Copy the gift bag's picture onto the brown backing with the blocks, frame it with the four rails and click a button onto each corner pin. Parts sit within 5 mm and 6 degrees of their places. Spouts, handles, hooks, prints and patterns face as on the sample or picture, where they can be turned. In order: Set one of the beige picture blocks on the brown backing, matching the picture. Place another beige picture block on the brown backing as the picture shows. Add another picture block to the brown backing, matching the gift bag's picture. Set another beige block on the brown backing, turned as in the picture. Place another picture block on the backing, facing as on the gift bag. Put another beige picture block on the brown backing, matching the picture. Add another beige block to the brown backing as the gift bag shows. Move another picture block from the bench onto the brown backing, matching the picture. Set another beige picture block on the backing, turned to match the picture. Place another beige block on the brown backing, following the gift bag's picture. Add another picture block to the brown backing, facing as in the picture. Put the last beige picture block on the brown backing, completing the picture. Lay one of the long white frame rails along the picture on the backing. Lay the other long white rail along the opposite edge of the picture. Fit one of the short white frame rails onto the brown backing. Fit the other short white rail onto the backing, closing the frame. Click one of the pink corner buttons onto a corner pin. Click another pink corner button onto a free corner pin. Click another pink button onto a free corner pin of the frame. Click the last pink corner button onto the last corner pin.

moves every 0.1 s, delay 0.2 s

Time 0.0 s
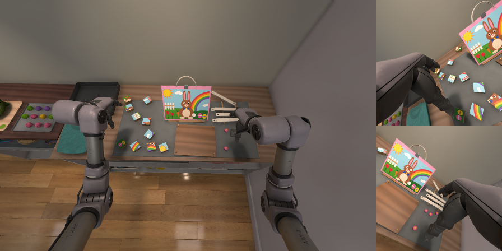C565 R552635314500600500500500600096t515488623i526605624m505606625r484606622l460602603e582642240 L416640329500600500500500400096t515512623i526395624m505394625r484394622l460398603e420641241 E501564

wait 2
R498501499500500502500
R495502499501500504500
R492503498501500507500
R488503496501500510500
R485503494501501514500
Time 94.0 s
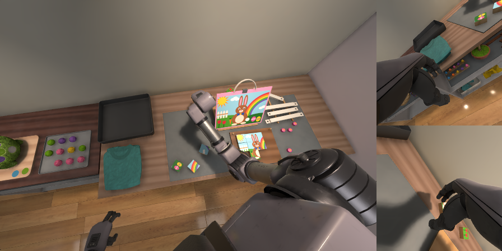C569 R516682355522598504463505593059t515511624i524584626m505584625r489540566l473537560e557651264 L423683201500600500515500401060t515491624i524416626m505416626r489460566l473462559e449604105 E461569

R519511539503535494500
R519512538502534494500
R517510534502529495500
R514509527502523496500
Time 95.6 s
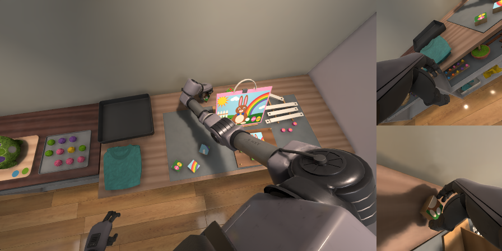C569 R529701381532593483547500589059t515510624i524584626m505585625r489540566l473538560e537633296 L423683201500600500515500401060t515491624i524416626m505416626r489460566l473462559e449604105 E461569

hold
Rt500502500i500499500m500498500
Rt500506500i500496500m500495500
Rm500495500
Rt500505500i500496500m500495500
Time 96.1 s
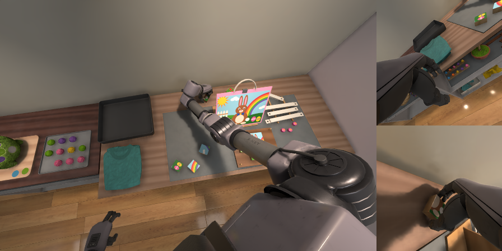C569 R529702381532593484546500589058t515511624i524584626m505583625r489540566l473538560e537633296 L423683201500600500515500401060t515491624i524416626m505416626r489460566l473462559e449604105 E461569

Rt500504500i500495500m500495500
Rt500499500i500495500m500499500
Ri500495500
R500499500t500504499i500498499m500498499
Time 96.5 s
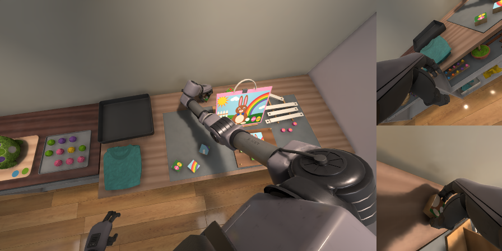C569 R529702381532593484546500589048t515515624i523579626m505578626r489540566l473538560e537633296 L423683201500600500515500401060t515491624i524416626m505416626r489460566l473462559e449604105 E461569

R500490500t501513499i500496499m500494499r500500497l500500498
R500479500t501519497i500494499m500492498
R500470500t501518497i499492499m500492498r500500497l500500497
R497467497501500501500t501518497i499491499m500491498r500500497
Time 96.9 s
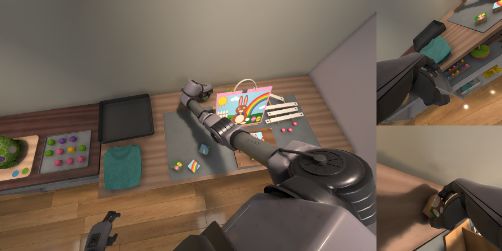C569 R529701381532593484546500589047t515515624i523577625m505578625r489540566l473538559e537633296 L423683201500600500515500401060t515491624i524416626m505416626r489460566l473462559e449604105 E461569

R486471489504500507500m500490498r500500497l500500498
R474479479506500513500r500500497l500500498
R467489473508501516500r500500497l500500498
R466497473509501516500
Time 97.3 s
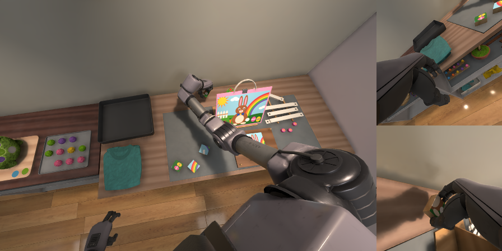C569 R525687378525596487546500589046t515516624i523577625m505577625r489540561l473538556e540637292 L423683201500600500515500401060t515491624i524416626m505416626r489460566l473462559e449604105 E461569

R471503477508501514500r500501497l500501498
R478505482506500511500
R488503491503500506500
R495502497501500503500r500501499l500501498
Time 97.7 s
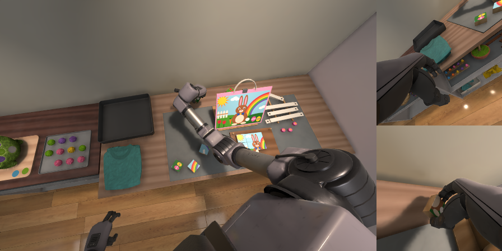C569 R512686368504600498547500588046t515516624i523577625m505577625r488541557l473538553e541644278 L423683201500600500515500401060t515491624i524416626m505416626r489460566l473462559e449604105 E461569

hold
hold
hold
hold
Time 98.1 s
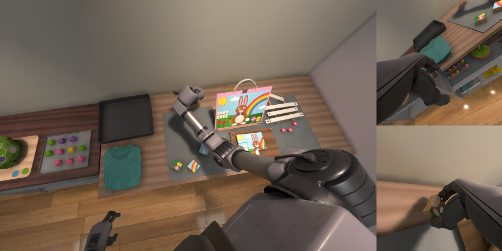C569 R509687366500600500547500588046t515516624i523577625m505577625r488542556l472539551e541645275 L423683201500600500515500401060t515491624i524416626m505416626r489460566l473462559e449604105 E461569

B498500501
B491501503
B481502507
B470503511
B460504515
B452505518
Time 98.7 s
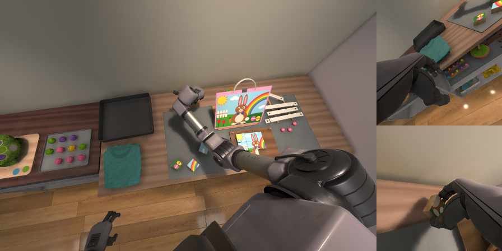C569 R509687367500600500547500588046t515516624i523577625m505577625r488542556l472539551e541645275 L423683201500600500515500401060t515491624i524416626m505416626r489460566l473462559e449604105 E461569

B446506521
B439506523
B433506525
B430506526
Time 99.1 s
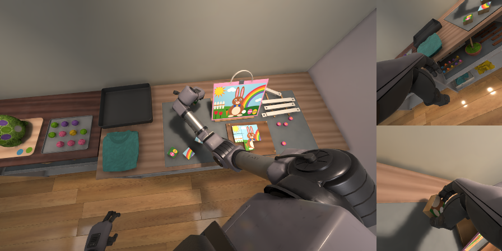C569 R509687366500600500547500588046t515516624i523577625m505577625r488542556l472539551e541645275 L423683201500600500515500401060t515491624i524416626m505416626r489460566l473462559e449604105 E461569

B430506527
B430507527
B432507526
B434506525
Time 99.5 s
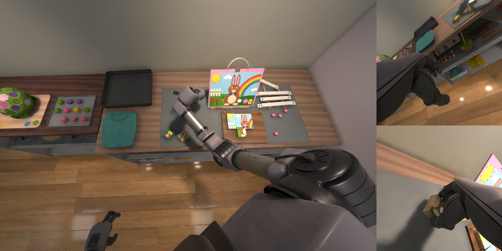C569 R509687366500600500547500588046t515516624i523577625m505577625r488542556l472539551e541645275 L423683201500600500515500401060t515491624i524416626m505416626r489460566l473462559e449604105 E461569

B439505523
B445505521
B452505518
B461504515
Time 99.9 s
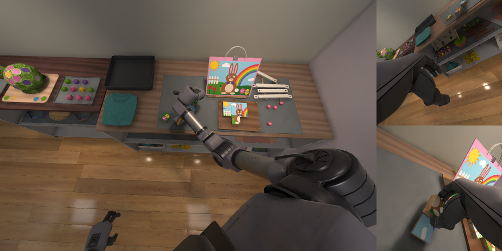C569 R509687366500600500547500588046t515516624i523577625m505577625r488542556l472539551e542645272 L423683200500600500515500401060t515491624i524416626m505416626r489460566l473462559e452604102 E461569

B470503512
B480502508
B490502504
hold
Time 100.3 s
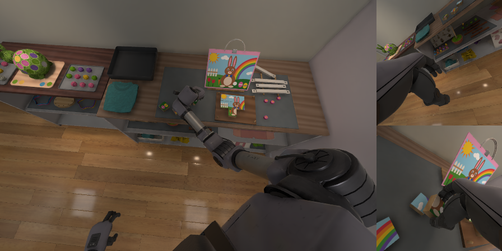C569 R509687366500600500547500588046t515516624i523577625m505577625r488542556l472539551e541645274 L423683200500600500515500401060t515491624i524416626m505416626r489460566l473462559e450604104 E461569

hold
hold
hold
hold
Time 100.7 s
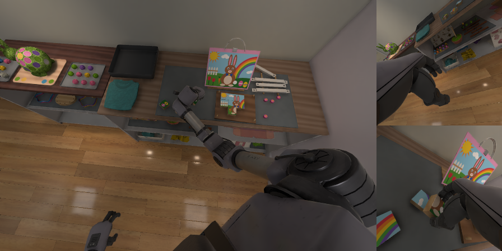C569 R509687366500600500547500588046t515516624i523577625m505577625r488542556l472539551e541645275 L423683201500600500515500401060t515491624i524416626m505416626r489460566l473462559e449604105 E461569

hold
R513499496499498498500
R527498491499496496500
R541496485498494495500
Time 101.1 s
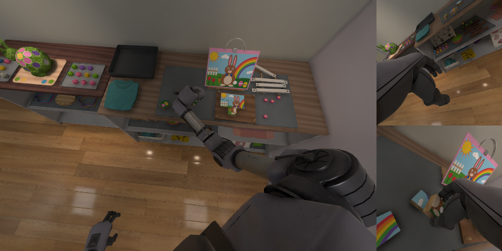C569 R509687366500600500547500588046t515516624i523577625m505577625r488542556l472539551e541645275 L423683201500600500515500401060t515491624i524416626m505416626r489460566l473462559e449604105 E461569

R547494483498493494500
R554493481498492493500
R557494480497492492500
R558495480497491492500
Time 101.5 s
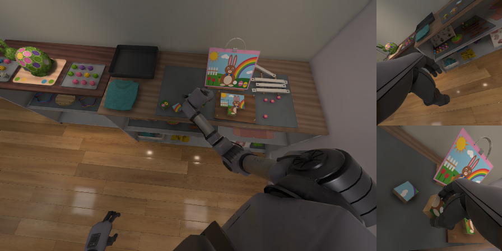C569 R525685361507600498540499592046t515516624i523577625m505577625r488542556l472539551e554649270 L423683201500600500515500401060t515491624i524416626m505416626r489460566l473462559e449604105 E461569

R558497480497491492500
R557502480497492492500
R557506480497492492500
R555510481498492492500
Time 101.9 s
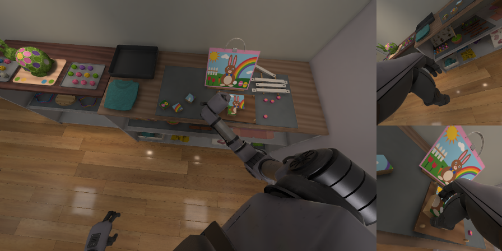C569 R550683353518598497528498596046t515516624i523577625m505577625r488542556l472539551e579650264 L423683201500600500515500401060t515491624i524416626m505416626r489460566l473462559e449604105 E461569

R552512482498492492500
R543512484498494494500
R532510488498496496500
R518507494499497498500
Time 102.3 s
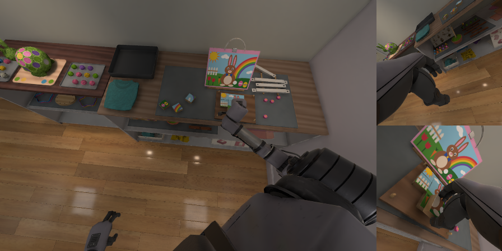C569 R573687345530595496516499599046t515516624i523577625m505577625r488542556l472539551e607640259 L423683201500600500515500401060t515491624i524416626m505416626r489460566l473462559e449604105 E461569

hold
R500500500
hold
R500501500
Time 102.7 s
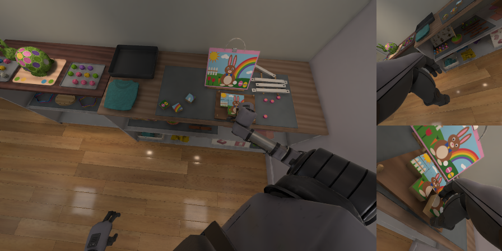C569 R583690342534594497511500599046t515516624i523577625m505577625r488542556l472539551e618633258 L423683201500600500515500401060t515491624i524416626m505416626r489460566l473462559e449604105 E461569

R501509499499501499500
R500516499499502498500
R499518499
R497515500500500499500
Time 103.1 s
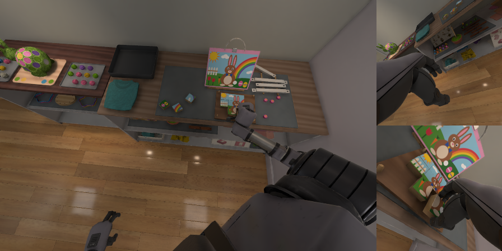C569 R583691342534594496512500599046t515516624i523577625m505577625r488542556l472539551e617634258 L423683201500600500515500401060t515491624i524416626m505416626r489460566l473462559e449604105 E461569

hold
R499503500
hold
hold
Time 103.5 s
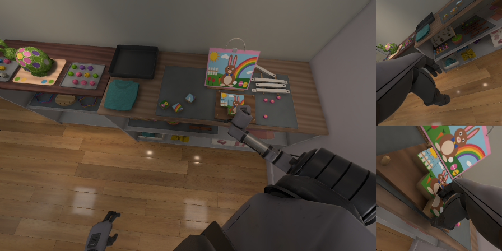C569 R582697342536593495513500599046t515516624i523577625m505577625r488542556l472539551e611638255 L423683201500600500515500401060t515491624i524416626m505416626r489460566l473462559e449604105 E461569

Rt502513498i500493499m500493498r500501500l500501500
Rt501505500i500498500m500497500
Rt500499500i500501500m500501500r500499500l500499500
Rr500499500l500499500
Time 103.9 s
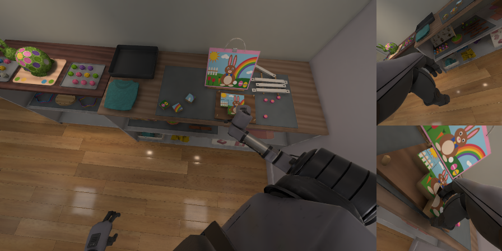C569 R582697342536593495513500599046t515516624i523577625m505577625r488542556l472540551e611638255 L423683201500600500515500401060t515491624i524416626m505416626r489460566l473462559e449604105 E461569

Rt499500500i500501500m500501500
R500499500501500500500t499500500i500501500m500501500
R499496499508500499500t500497500i500503500m500503500
R498493497515500498500t500494500i501506500m500506500r500499503l500499502
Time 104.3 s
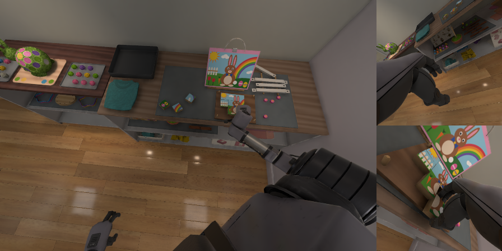C569 R582697342536593495513500599050t515514624i523579625m505579625r488542556l472539551e611638255 L423683201500600500515500401060t515491624i524416626m505416626r489460566l473462559e449604105 E461569

R498493498518500498500t500495500i500505500m500505500r500499505l500499505
R500494503516499499500r500500507l500499506
R501496513510499499500r500499506l500499505
R503499519r500499504l500500503
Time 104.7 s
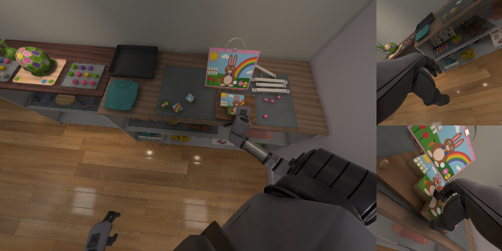C569 R582694342538592514513480597060t515509624i524584625m505584625r489541560l473538555e610639249 L423683201500600500515500401060t515491624i524416626m505416626r489460566l473462559e449604105 E461569

R502500520t500501500r500499503l500500502
R502500516
R501500508
R501500503
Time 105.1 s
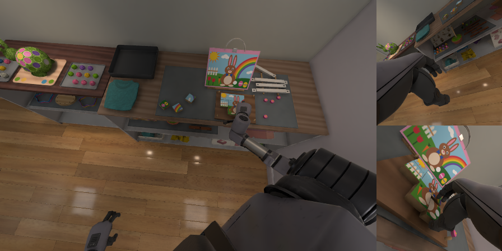C569 R582694349538590519512475596061t515509624i524585625m505585625r489540565l473538559e610639252 L423683201500600500515500401060t515491624i524416626m505416626r489460566l473462559e449604105 E461569

hold
hold
R499492497
R497485496
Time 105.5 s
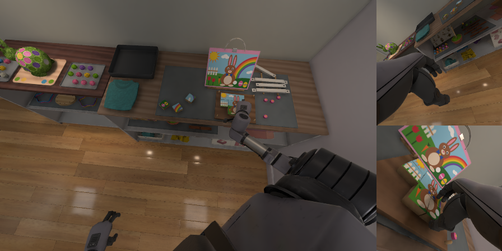C569 R583694351538590519512475596060t515509624i524585625m505585625r489540566l473538559e610639254 L423683201500600500515500401060t515491624i524416626m505416626r489460566l473462559e449604105 E461569

R491482498500499501500
R482484501499496502500
R466488504497493503500
R454493505495490504500
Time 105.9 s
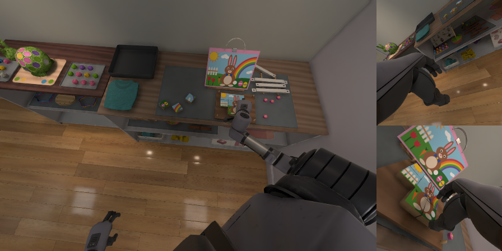C569 R580688350537591520511475596060t515509624i524585625m505585625r489540566l473538559e611638254 L423683201500600500515500401060t515491624i524416626m505416626r489460566l473462559e449604105 E461569

R444494506495488505500
R441494507494487505500
R439494507494486506500
R438494508494486506500
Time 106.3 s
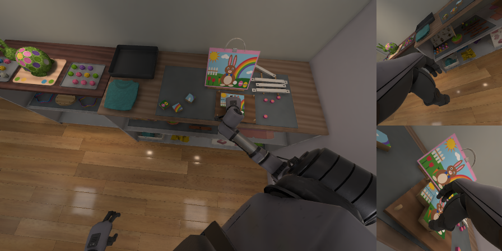C569 R560685352529594518497481598060t515509624i524585625m505585625r489540566l473538559e600645254 L423683201500600500515500401060t515491624i524416626m505416626r489460566l473462559e449604105 E461569

R440496507494487506500
R440498507494487506500
R440500507494486506500
R439502508494486506500
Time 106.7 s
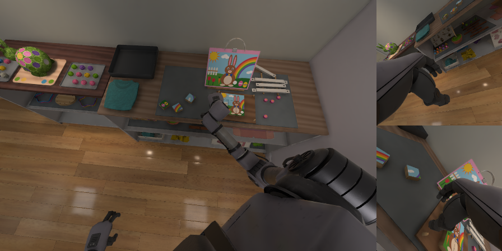C569 R534683354518597514479490597060t515509624i524585625m505585625r489540566l473538559e578651257 L423683201500600500515500401060t515491624i524416626m505416626r489460566l473462559e449604105 E461569

R439504508494487506500
R440507508494487506500
R442510507495487505500
R447511507495488505500
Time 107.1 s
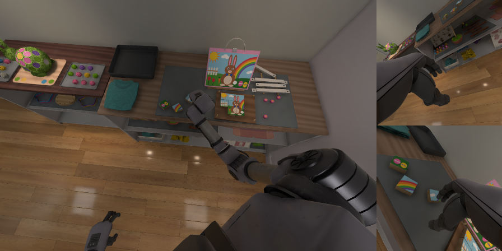C569 R507684357508599508461496592060t515509624i524585625m505585625r489540566l473538559e557651262 L423683201500600500515500401060t515491624i524416626m505416626r489460566l473462559e449604105 E461569

R455510505496490505500
R466507504497493504500
R481505502498496502500
hold
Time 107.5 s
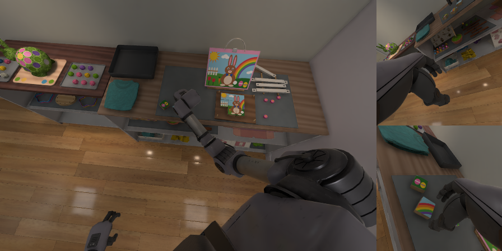C569 R486688359501600502447499584060t515509624i524585625m505585625r489540566l473538559e543647269 L423683201500600500515500401060t515491624i524416626m505416626r489460566l473462559e449604105 E461569

hold
R501500500
R500502500
R500511500
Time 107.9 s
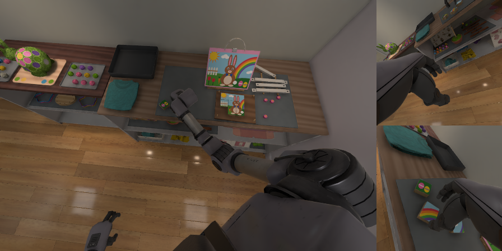C569 R483689359500600500445500583060t515509624i524585625m505585625r489540566l473538559e539646271 L423683201500600500515500401060t515491624i524416626m505416626r489460566l473462559e449604105 E461569

R500522499
R500526498
R500523499
R500514500
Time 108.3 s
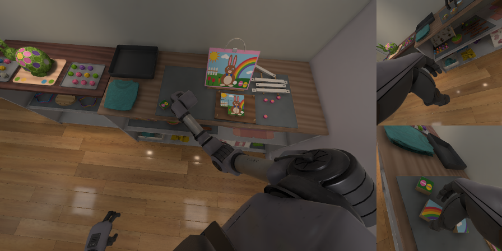C569 R483695359500600500445500583060t515509624i524585625m505585625r489540566l473538559e540646271 L423683201500600500515500401060t515491624i524416626m505416626r489460566l473462559e449604105 E461569

hold
hold
hold
Rt500503500i500497500m500496500
Rt500505500i500495500m500495500
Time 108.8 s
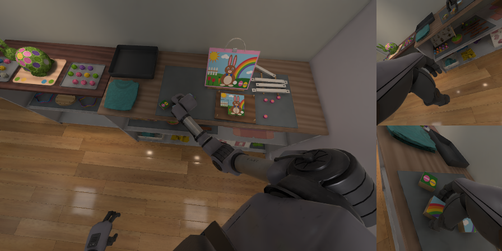C569 R483700359500600500445500583060t515509624i524585625m505585625r489540566l473538559e540646271 L423683201500600500515500401060t515491624i524416626m505416626r489460566l473462559e449604105 E461569

Rm500495500
Rt500504500i500495500m500495500
Rt500504500i500495500m500495500
Rt500504500i500495500m500495500
Rt500501500i500499500m500499500
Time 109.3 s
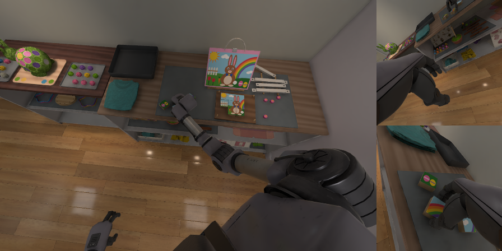C569 R483700359500600500445500583050t515514624i523579625m505579626r489540566l473538559e540646271 L423683201500600500515500401060t515491624i524416626m505416626r489460566l473462559e449604105 E461569

R500498500t501508499i500497500m500497499r500501499l500500499
R500487500t501515498i500494499m500494498r500500497l500500497
R502475500t501518497i499492499m500492498
R511468502500502500500r500500497l500500498
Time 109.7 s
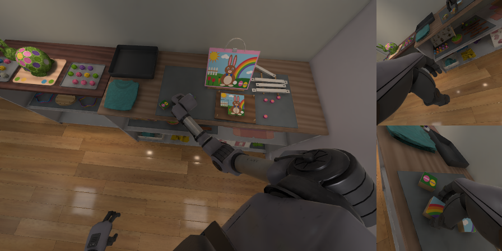C569 R483699359500600500445500583047t515515624i523577626m505577626r489540565l473538559e540646271 L423683201500600500515500401060t515491624i524416626m505416626r489460566l473462559e449604105 E461569

R524469503500504500500t501519497i499490499m500490498r500500497l500500498
R542480505499507500500i499490498r500500497l500500498
R555491506499509500500t502518497r500500497l500500498
R563495507500511500500
